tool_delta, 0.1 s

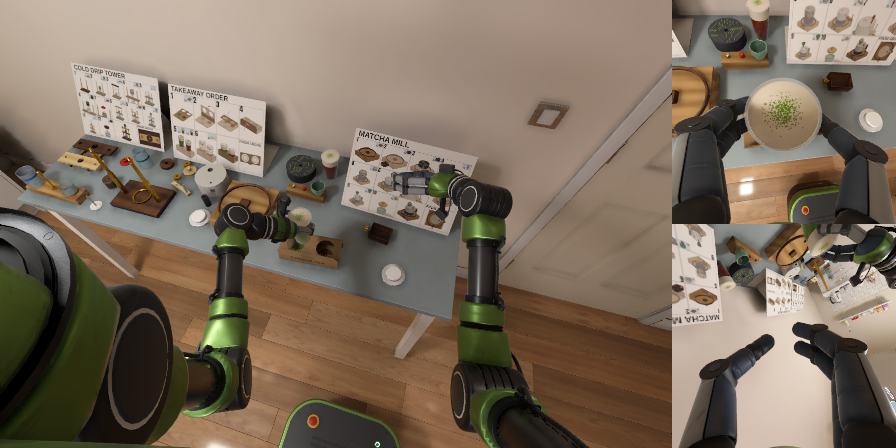R 162 618 554, -76 39 51, -64 -35 -68, 20, tips 0 -19 145, 12 18 147, -12 18 146. L -109 799 547, 32 70 64, 90 0 -44, 61, tips 0 39 145, 12 -40 146, -12 -38 146. Base. Camera 1036, 0 83 56, 100 0 0

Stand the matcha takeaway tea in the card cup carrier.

R500500500500500500501t500500500i500500500m500500500 L463458507500500500485t500479496i500517497m500517497 B500500500
